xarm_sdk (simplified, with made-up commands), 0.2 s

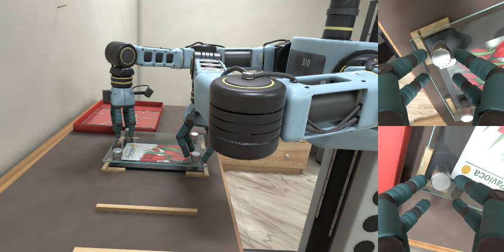R 583 -86 816, 0 0 -100, -40 92 0, 33, tips 19 -25 131, 19 24 131, -19 24 131, -19 -24 131. L 360 32 815, 0 0 -100, 93 -37 0, 33, tips 19 24 131, 19 -25 131, -19 -24 131, -19 24 131. Base. Camera 410 653 1118, -3 -94 -35, -100 1 7
right.set_servo_cartesian([582.7, -85.7, 816.3, -179.9, 0.0, -156.6])
right.set_gripper_position(252)
right.move_thumb(19.0, -24.9, 130.9)
right.move_index(18.6, 24.3, 131.0)
right.move_middle(-18.6, 24.0, 131.2)
right.move_ring(-18.6, -23.7, 130.7)
left.set_servo_cartesian([359.7, 32.2, 814.6, 179.8, -0.1, 68.2])
left.set_gripper_position(248)
left.move_thumb(19.1, 24.0, 130.5)
left.move_index(18.6, -24.8, 130.9)
left.move_middle(-18.6, -24.3, 130.8)
left.move_ring(-18.6, 24.3, 130.8)
base.move(0.0, 0.0, 0.0)

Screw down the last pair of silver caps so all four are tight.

right.set_servo_cartesian([575.6, -78.2, 816.6, -179.5, 0.1, -122.1])
right.set_gripper_position(254)
right.move_thumb(19.1, -25.5, 131.1)
right.move_index(18.6, 24.4, 131.0)
right.move_middle(-18.6, 24.3, 131.2)
right.move_ring(-18.6, -23.3, 130.1)
left.set_servo_cartesian([370.3, 31.0, 815.1, 179.9, -0.1, 102.7])
left.set_gripper_position(247)
left.move_thumb(19.1, 24.9, 130.6)
left.move_index(18.6, -24.5, 130.9)
left.move_middle(-18.6, -24.6, 130.9)
left.move_ring(-18.6, 24.7, 130.9)
base.move(0.0, -0.1, 0.0)
